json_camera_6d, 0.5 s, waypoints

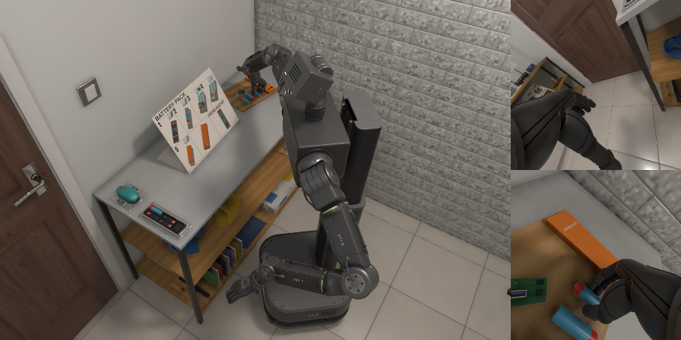R 4 -414 2185, -15 77 62, 70 -36 61, 22, tips 13 22 105, 20 56 106, 5 57 105, -8 34 56, -18 33 50. L -44 444 1470, 1 68 74, 99 -9 7, 81, tips 13 10 103, 18 -89 104, 3 -89 105, -11 -90 102, -24 -88 86. Base. Camera 2116, -1 -67 -74
{"right": {"position": [0.004, -0.414, 2.185], "rotation": [-0.694, -0.527, 0.490, 0.704, -0.355, 0.615], "gripper": 0.022, "thumb": [0.013, 0.022, 0.105], "index": [0.020, 0.056, 0.106], "middle": [0.005, 0.057, 0.105], "ring": [-0.008, 0.034, 0.056], "little": [-0.018, 0.033, 0.050]}, "left": {"position": [-0.044, 0.444, 1.470], "rotation": [-0.116, -0.731, 0.672, 0.993, -0.095, 0.069], "gripper": 0.081, "thumb": [0.013, 0.010, 0.103], "index": [0.018, -0.089, 0.104], "middle": [0.003, -0.089, 0.105], "ring": [-0.011, -0.090, 0.102], "little": [-0.024, -0.088, 0.086]}, "base": [0.000, 0.000, 0.000]}

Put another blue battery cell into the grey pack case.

{"right": {"position": [0.004, -0.414, 2.185], "rotation": [-0.694, -0.527, 0.491, 0.704, -0.355, 0.615], "gripper": 0.000, "thumb": [0.014, 0.033, 0.102], "index": [0.019, 0.047, 0.104], "middle": [0.005, 0.050, 0.104], "ring": [-0.008, 0.034, 0.054], "little": [-0.018, 0.033, 0.048]}, "left": {"position": [-0.044, 0.445, 1.469], "rotation": [-0.116, -0.732, 0.672, 0.993, -0.095, 0.068], "gripper": 0.081, "thumb": [0.013, 0.010, 0.103], "index": [0.018, -0.089, 0.104], "middle": [0.003, -0.089, 0.105], "ring": [-0.011, -0.090, 0.102], "little": [-0.024, -0.088, 0.086]}, "base": [0.000, 0.000, 0.000]}
